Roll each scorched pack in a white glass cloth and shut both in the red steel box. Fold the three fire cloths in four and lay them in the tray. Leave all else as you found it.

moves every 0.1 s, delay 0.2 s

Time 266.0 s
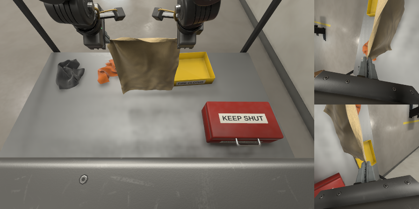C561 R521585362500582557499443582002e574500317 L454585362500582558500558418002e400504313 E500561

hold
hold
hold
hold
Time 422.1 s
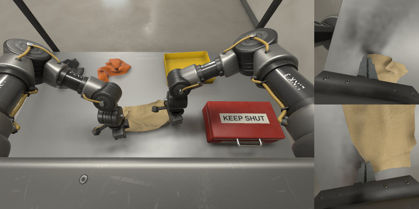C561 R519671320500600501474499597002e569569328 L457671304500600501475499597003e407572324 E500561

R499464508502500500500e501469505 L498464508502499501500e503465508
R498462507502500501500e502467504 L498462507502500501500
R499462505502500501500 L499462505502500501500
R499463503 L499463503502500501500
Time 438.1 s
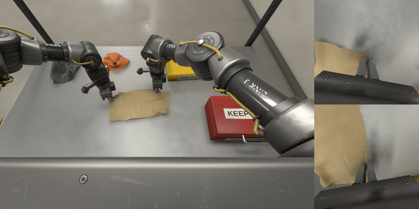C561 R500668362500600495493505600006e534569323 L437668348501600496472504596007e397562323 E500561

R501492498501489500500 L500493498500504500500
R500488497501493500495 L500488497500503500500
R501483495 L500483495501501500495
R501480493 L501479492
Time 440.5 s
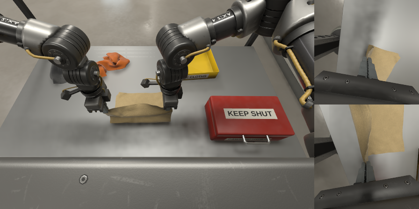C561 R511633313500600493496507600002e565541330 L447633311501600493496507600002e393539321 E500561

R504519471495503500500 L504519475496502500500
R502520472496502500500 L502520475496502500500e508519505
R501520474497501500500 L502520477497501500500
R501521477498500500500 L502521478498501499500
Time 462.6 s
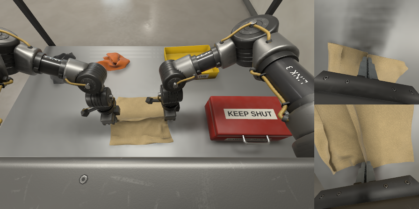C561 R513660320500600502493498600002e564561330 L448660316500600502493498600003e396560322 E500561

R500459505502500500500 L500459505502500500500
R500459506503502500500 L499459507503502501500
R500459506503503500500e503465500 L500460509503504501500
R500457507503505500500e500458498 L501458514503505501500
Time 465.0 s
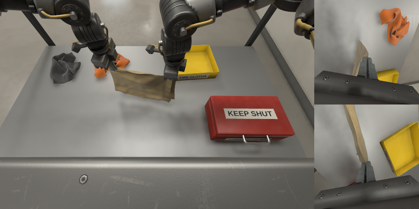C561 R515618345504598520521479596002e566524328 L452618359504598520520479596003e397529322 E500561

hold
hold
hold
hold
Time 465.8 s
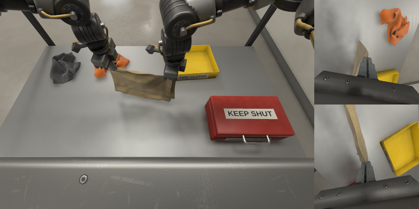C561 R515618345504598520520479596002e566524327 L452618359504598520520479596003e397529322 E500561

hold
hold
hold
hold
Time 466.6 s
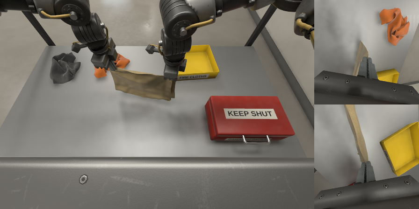C561 R515618345504598520520479596002e566524328 L452618359504598520520479596003e397529322 E500561

hold
hold
hold
hold
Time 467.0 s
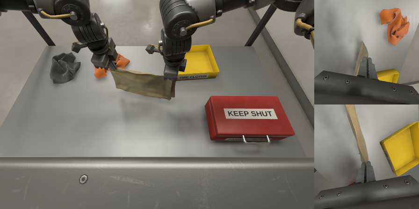C561 R515618345504598520520479596002e566524327 L452618359504598520520479596003e397529322 E500561

hold
hold
hold
hold
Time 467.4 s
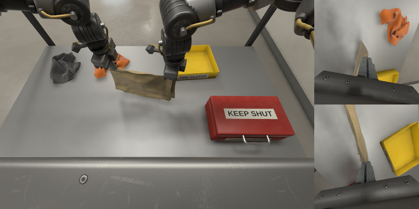C561 R515618345504598520520479596002e566524327 L452618359504598520520479596003e397529322 E500561

hold
hold
hold
hold
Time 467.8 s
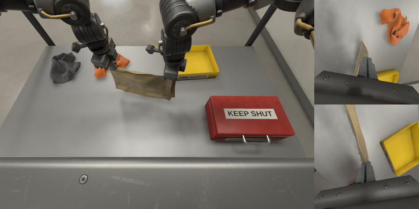C561 R515618345504598520520479596002e566524327 L452618359504598520520479596003e397529322 E500561

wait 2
R500500506500498500500 L500500498500498500500
R499500514500495500500 L500500496501495500500
R498501525501490500500 L500500493501491500500
R497501532502486500500e500500500 L500501490501487500500
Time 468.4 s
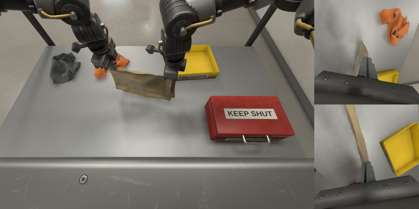C561 R515618347504598520519479596002e566525328 L452618358504598520518479596003e397529322 E500561

R498501534502484500500 L500502487501484500500
R498501531502483500500 L499502486501483500500
R498503524502483500500 L499503487501482500500
R498504518502483500500 L499504487501483500500e511495503
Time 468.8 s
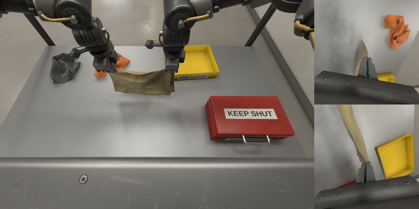C561 R514619357501598522503478598002e566525328 L452619355501598522503478597003e398529322 E500561

R499506510501484500500 L500506488501484500500e513491503
R500508504501487501500 L500508488501487500500e512494503
R501515496501492501500 L501515488e508505504
R503521490500497500500 L502520488500497500500
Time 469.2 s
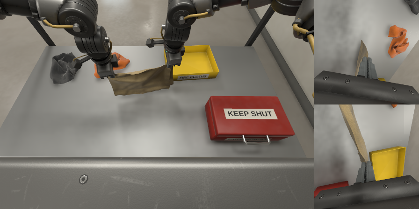C561 R513621365495597523479476595002e568527328 L451621349495597523479476595003e402527323 E500561

R504523484499500499500 L504522485498499500500
R505520480497500499500 L505520481497500499500
R507517475495500499500 L507517476496500499500
R508515472495500499500 L507516472495500498500
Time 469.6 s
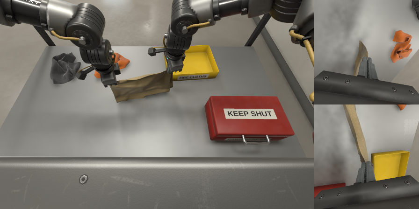C561 R515629360494597522475477594002e570532329 L452629344494597522474477594003e404533325 E500561

R508516472495500499500e502508501 L508517472495500499500
R507518474495500498500 L507518474495500499500
R506520476495500498500 L506520476495500499500
R507522476495500499500 L506521477495500498500
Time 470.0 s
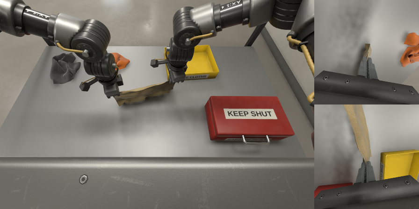C561 R517636350496599516475483595002e571536330 L455636334496599516474484595003e406538327 E500561

R507521477495500499500 L506521477496500498500
R506520478496500499500 L507520478496500499500
R505519479 L506519479
R505519480 L505519480
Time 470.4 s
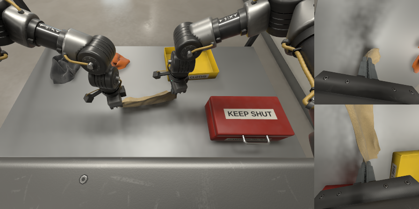C561 R520643342497599510474489596002e572540330 L457643326497599510474489596003e407544327 E500561

R505518481 L505518480501500500500e513517503
R505517481501500500500 L505517481e515514503
R505517482 L505517482501500500500
R505516484501500501500e500511499 L505516484
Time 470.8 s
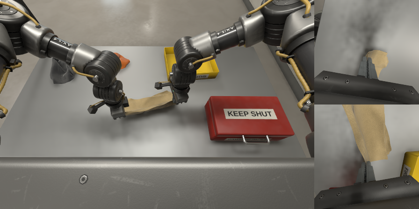C561 R522650334498600509474491596002e573546330 L459650318498600509474491596003e411551328 E500561

R504516485502500501500e501511500 L504516485502500500500
R504514487503500501500 L504514487503500501500
R503513487503500501500 L503513487503500501500
R504513488503500501500 L504513488503500501500
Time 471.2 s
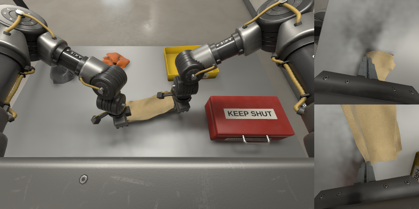C561 R523657327497599511475488596002e573552330 L461657311497599511474489596003e418559329 E500561

R503512489503500501500 L503512489503500501500
R502511491503500501500 L502510491503500501500
R502509492 L502509492
R502507493 L502507494501500500500
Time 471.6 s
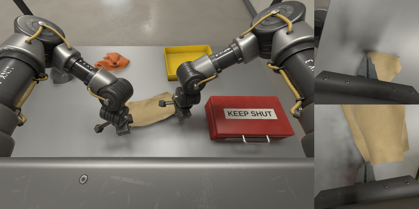C561 R525663323496599515475484595002e574558330 L462662306496599515474484595003e425565329 E500561

R501505495 L501505496
R500503498 L500503497
L500502498
hold
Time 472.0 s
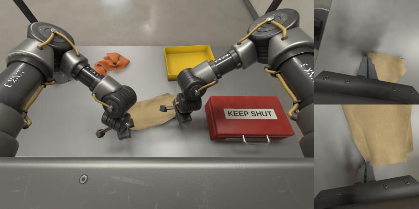C561 R525665320495599516475483595002e574560329 L463665304496599517474483595003e427568329 E500561

hold
hold
R500500500500500500510 L500499501500500500510
R500500500500500500504 L500499500500500500504
R500500500500500500507
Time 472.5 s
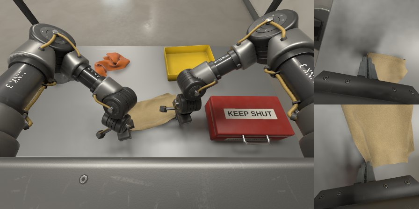C561 R525665320495599516475483595002e574560329 L463665304496599516475483595003e427568329 E500561

R500499499 L500499499500500500497
R501498499500500500516 L500499499500500500510
R501498498 L500498499
R501498498500500500509 L501497498500500500519
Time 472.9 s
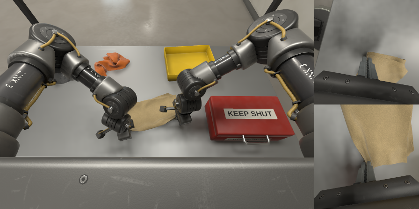C561 R525665320495599516475483595008e574560329 L463665304496599516474483595004e427568329 E500561

R501497497 L501496497
R501494497500500500504 L501494496500500500504
R501490496499500499500 L501491497499500500500
R501484497498500499500 L501484497498500500500
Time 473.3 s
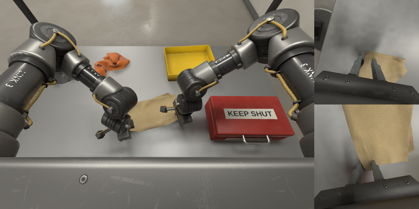C561 R526664319495599516475483595033e574559329 L463664303496599517474483595033e428567329 E500561

R500478497497500499500 L500478498497500499500
R500475499497502499500 L500475501497503499500
R499475500496505499500e498475502 L500476507496505499500
R497477502496508499500 L498478514496507499500
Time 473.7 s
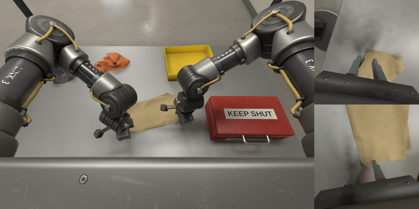C561 R526659318496599514475485596032e574555330 L464658302496599514475485596033e428562330 E500561

R495479503496508499500 L497479522496508499500
R495484503496507499500 L496483523496507499500
R497489503497505500500 L497488519497505500500
R498493502499503500500 L498493512498503500500
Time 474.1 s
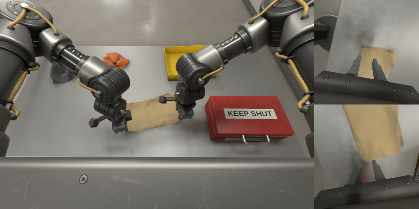C561 R525648319499600509484491598032e573544330 L463648308499600509484491598033e417550330 E500561

hold
hold
hold
hold
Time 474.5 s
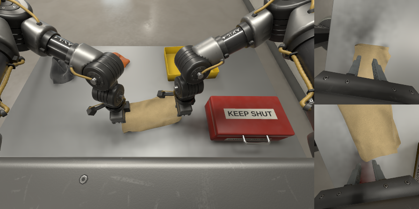C561 R524646319499600507488493599032e573543330 L462646312499600506488494599033e414548329 E500561

hold
hold
L500501499
hold
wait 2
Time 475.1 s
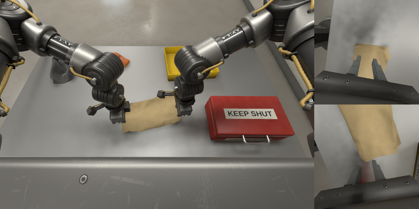C561 R524646319499600507488493599032e573543330 L462646312499600506488493599033e414549329 E500561

R500500497 L500500508
R498501494499499500500 L500500518499499500500
R495502489499498500500 L501500533497498499500e490493498
R492503485499497500500 L502500544496498499503e492493498
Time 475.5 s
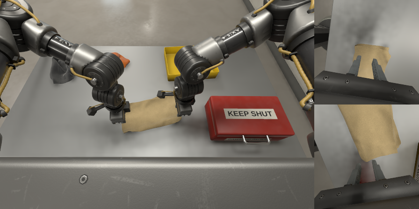C561 R524646319499600507488493599032e572543330 L462646313499600506488493599033e413549329 E500561

R488504483500496500500 L503501549495497499500
R485505483499496500500 L504501548495497499500
R482506486499496500500 L506502544495497499500
R480507489499496500500 L509502539496497499500
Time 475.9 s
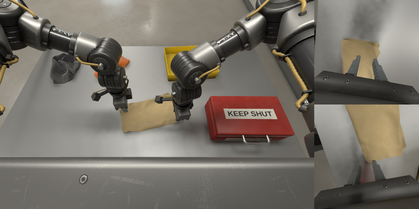C561 R520648313499600506483494598032e566546330 L463647330500600500484500599036e411547328 E500561

R477507493500497500500 L513504533497497499500
R473507496500498500500e471505498 L518506528498498499500
R466509497 L528509525
R462511498 L536511522
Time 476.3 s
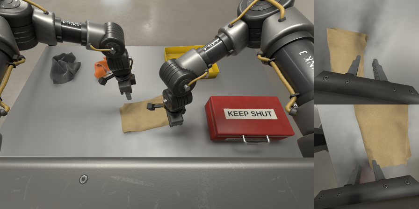C561 R512650309499600505479495598032e556549330 L467648345501600494480506598036e418549330 E500561

R464512498 L537512517
R470513499 L533513512
R479515499 L524512506
R487516500 L515510502
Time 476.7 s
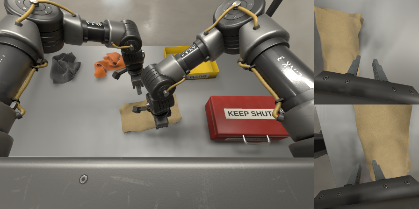C561 R498654309499600505478495597032e543553328 L480652353502600494480507598036e434553331 E500561

R493514500 L508507500
R497510500 L504504500
hold
hold
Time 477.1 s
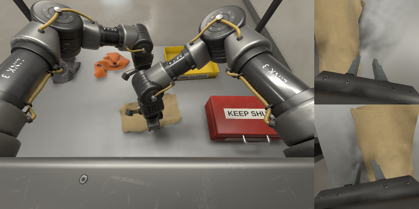C561 R493660309499600505478495597032e540558327 L486656354502600494480506598036e439556331 E500561

hold
R500502500
R500505500
R500510500
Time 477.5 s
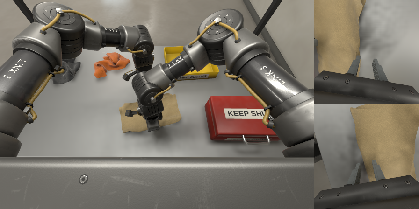C561 R493661309499600505478495597032e540559327 L486656354502600494480506598036e439556331 E500561

R500513500
R500513499e503517498
R500510499e505518498
R500508500
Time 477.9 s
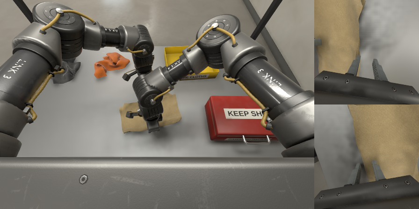C561 R493666309499600505478495597032e540563326 L486656354502600494480506598036e439556331 E500561

R500506500
R500504500
hold
hold
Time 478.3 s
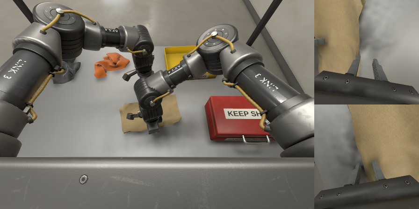C561 R493668309499600505478495597032e541567326 L486656354502600494480506598036e439556331 E500561

R500502501500500500495
R500502502500500500491
R499502503
R499501503500500500495
R499501503
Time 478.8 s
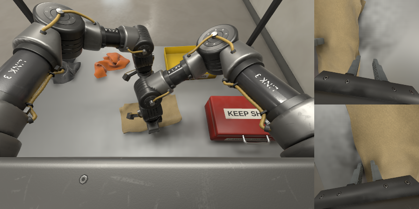C561 R493668309499600505478495597023e541567326 L486656354502600494480506598036e439556331 E500561

R500501503500500500494
R500501503
R500501503500500500493
R499501504500500500493
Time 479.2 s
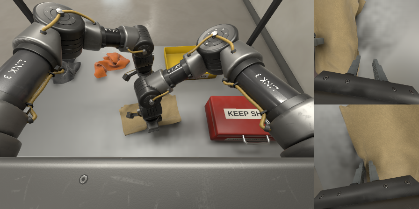C561 R493668310499600505478495597014e541567326 L486656354502600494480506598036e439556331 E500561

R499501504500500500495
hold
hold
hold
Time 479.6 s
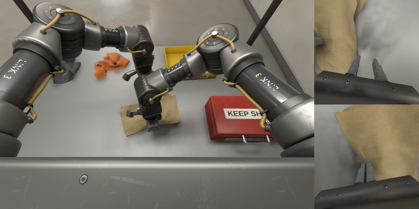C561 R493668312499600505478495597003e541566326 L486656354502600494480506598036e439556331 E500561

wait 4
R500500500
R500498500 L500500500500500500503
R500497501501500500500
R500496501503500501500 L500500500500500500504
R500497500508500502500 L501501497500499500500
R500498500513500503500 L503503494
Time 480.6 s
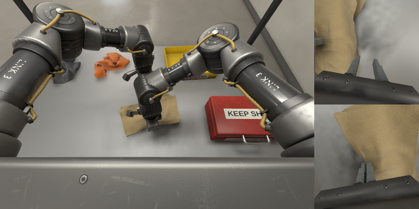C561 R493667312499600507478493597003e541566326 L486656354502600494480506598040e439556331 E500561

R500499499516500504500e490508495 L505505490500498500500
R500499498517500504500e490514494 L506507489501498500500
R500499498517500504500 L506508488501498500500
R500498500515500503500 L505508488
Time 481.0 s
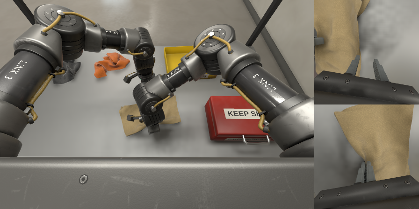C561 R493667312494596526479474594003e539568325 L488658351502600494477506597040e439558331 E500561

R500499500510500502500 L504509489500499500500
L502510491
R500500500 L502509494
L501506496
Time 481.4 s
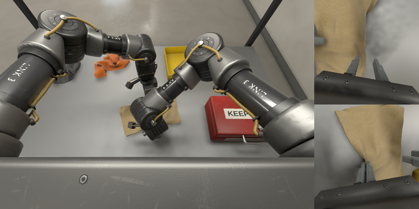C561 R493666312491591540480459589003e534571323 L489662347502600495476505597040e440561330 E500561

hold
hold
hold
L500500500
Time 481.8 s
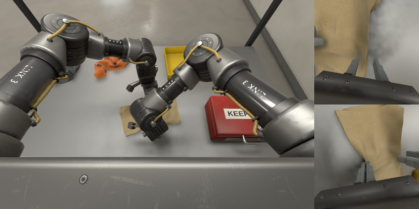C561 R493666312491591539480460589003e533570323 L489663346502600495476505597040e440562330 E500561

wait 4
L501501500
L501503498500499500503
L501506497499499500500
L501508495499498500500
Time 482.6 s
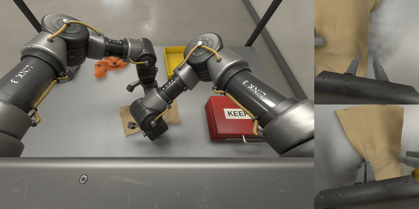C561 R493666312491591539480460589003e533570322 L490664346502600495476505597043e440562330 E500561

L501509497
L500508498
L500506500
L500505500
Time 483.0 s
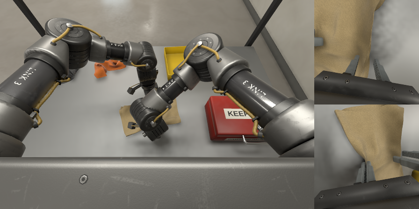C561 R493666312491591539480460589003e533570323 L490667344502600494474506596043e441565329 E500561

L500504500
hold
hold
hold
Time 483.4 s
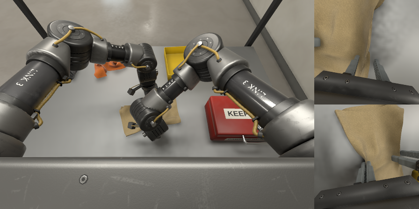C561 R493666312491591540480460589003e533570323 L490668345502600495474506596043e441566330 E500561

hold
L501502499499500500496
L501502498499500500492
L501502497
L501502496499500500493
L501502495
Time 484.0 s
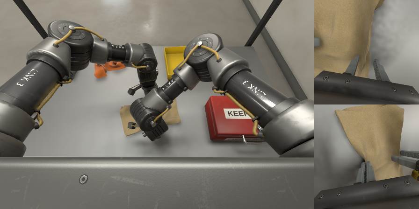C561 R493666312491591539480460589003e533570323 L490668345501600495474506596036e441566329 E500561

L501502495499500500495
L501502495
L501502496499500499495
L501502496
